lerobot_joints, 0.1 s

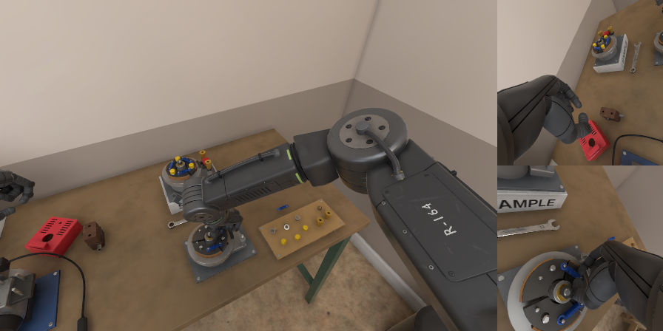R joints 95 -2 -119 90 77 -76 133, 458 60 70, -21 15 -97, 76 -59 -26, 1, tips 14 29 90, 16 47 91, 5 37 52, -9 36 47, -18 35 43. L joints 116 102 -106 116 91 -63 -3, 419 432 246, 0 0 -100, -95 31 0, 4, tips 15 -27 91, 15 -51 91, 6 -36 63, -8 -34 55, -18 -33 50. Torso joints 734. Base. Camera 136 0 610, 73 -2 -68, -3 -100 0
{"right_j1.pos": 94.7, "right_j2.pos": -1.5, "right_j3.pos": -118.9, "right_j4.pos": 89.9, "right_j5.pos": 77.4, "right_j6.pos": -75.7, "right_j7.pos": 133.2, "right_grip.pos": 1, "right_thumb_x.pos": 14.0, "right_thumb_y.pos": 28.8, "right_thumb_z.pos": 90.4, "right_index_x.pos": 15.6, "right_index_y.pos": 46.8, "right_index_z.pos": 91.4, "right_middle_x.pos": 5.5, "right_middle_y.pos": 37.4, "right_middle_z.pos": 52.3, "right_ring_x.pos": -8.6, "right_ring_y.pos": 35.8, "right_ring_z.pos": 47.2, "right_little_x.pos": -18.3, "right_little_y.pos": 34.8, "right_little_z.pos": 42.6, "left_j1.pos": 115.9, "left_j2.pos": 101.6, "left_j3.pos": -106.4, "left_j4.pos": 115.6, "left_j5.pos": 91.4, "left_j6.pos": -63.1, "left_j7.pos": -3.4, "left_grip.pos": 4, "left_thumb_x.pos": 14.7, "left_thumb_y.pos": -27.4, "left_thumb_z.pos": 90.8, "left_index_x.pos": 15.0, "left_index_y.pos": -51.0, "left_index_z.pos": 91.4, "left_middle_x.pos": 5.6, "left_middle_y.pos": -36.2, "left_middle_z.pos": 62.5, "left_ring_x.pos": -8.3, "left_ring_y.pos": -33.9, "left_ring_z.pos": 55.3, "left_little_x.pos": -17.6, "left_little_y.pos": -32.8, "left_little_z.pos": 49.7, "t1.pos": 734.3, "forward.pos": 0.0, "left.pos": 0.0, "turn_left.pos": 0.0}

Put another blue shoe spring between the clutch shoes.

{"right_j1.pos": 94.6, "right_j2.pos": -1.6, "right_j3.pos": -118.9, "right_j4.pos": 89.8, "right_j5.pos": 77.4, "right_j6.pos": -75.6, "right_j7.pos": 133.2, "right_grip.pos": 5, "right_thumb_x.pos": 14.0, "right_thumb_y.pos": 27.3, "right_thumb_z.pos": 90.3, "right_index_x.pos": 15.6, "right_index_y.pos": 48.8, "right_index_z.pos": 91.4, "right_middle_x.pos": 5.4, "right_middle_y.pos": 37.4, "right_middle_z.pos": 52.2, "right_ring_x.pos": -8.9, "right_ring_y.pos": 35.1, "right_ring_z.pos": 47.0, "right_little_x.pos": -17.8, "right_little_y.pos": 34.3, "right_little_z.pos": 43.0, "left_j1.pos": 115.9, "left_j2.pos": 101.6, "left_j3.pos": -106.4, "left_j4.pos": 115.6, "left_j5.pos": 91.5, "left_j6.pos": -63.1, "left_j7.pos": -3.4, "left_grip.pos": 5, "left_thumb_x.pos": 14.6, "left_thumb_y.pos": -27.5, "left_thumb_z.pos": 90.7, "left_index_x.pos": 15.4, "left_index_y.pos": -50.9, "left_index_z.pos": 91.4, "left_middle_x.pos": 5.5, "left_middle_y.pos": -36.4, "left_middle_z.pos": 62.0, "left_ring_x.pos": -8.4, "left_ring_y.pos": -33.9, "left_ring_z.pos": 54.9, "left_little_x.pos": -17.3, "left_little_y.pos": -32.9, "left_little_z.pos": 49.5, "t1.pos": 734.2, "forward.pos": 0.0, "left.pos": 0.0, "turn_left.pos": 0.0}
